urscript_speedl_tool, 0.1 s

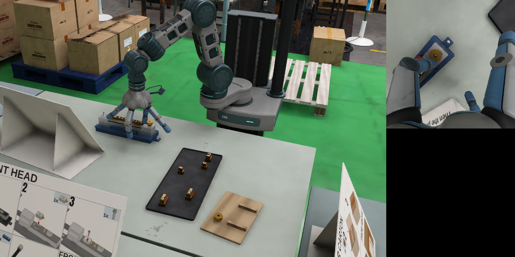R -183 770 1333, -1 100 0, -35 0 -94, 101, tips 0 -56 158, 124 0 138, 0 64 157, -124 0 138. Base. Camera 1703, 2 50 87, 100 -4 0

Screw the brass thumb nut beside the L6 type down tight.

speedl(in_tool([0.084, -0.031, 0.005, 0.00, 0.00, 0.00]), a=5)
rq_move(79)
set_thumb([0.000, -0.019, 0.000])
set_index([0.000, 0.000, 0.000])
set_middle([0.000, 0.000, 0.000])
set_ring([0.000, 0.000, 0.000])
set_base([-0.001, 0.000, -0.01])
